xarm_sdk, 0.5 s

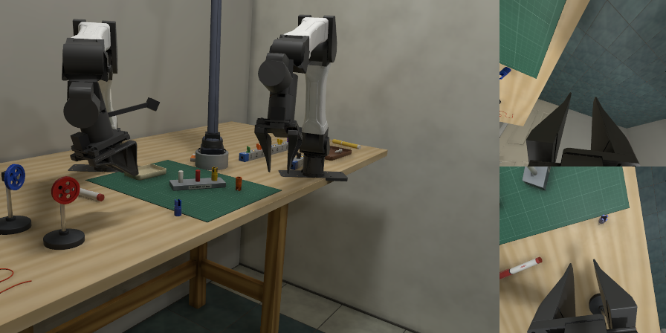R 419 -177 906, -16 22 -96, 70 71 5, 36. L 403 142 914, 36 -8 -93, 29 96 3, 39. Camera 1384 -18 1186, -96 9 -27, 8 100 5
right.set_servo_cartesian([419.3, -177.2, 905.9, 177.2, -15.3, 136.3])
right.set_gripper_position(408)
left.set_servo_cartesian([403.2, 141.9, 913.5, 178.1, 21.6, 162.3])
left.set_gripper_position(441)

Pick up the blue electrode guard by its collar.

right.set_servo_cartesian([428.5, -131.1, 894.1, 182.6, -24.3, 118.6])
right.set_gripper_position(374)
left.set_servo_cartesian([379.6, 71.8, 921.6, 178.5, 30.8, 155.4])
left.set_gripper_position(385)
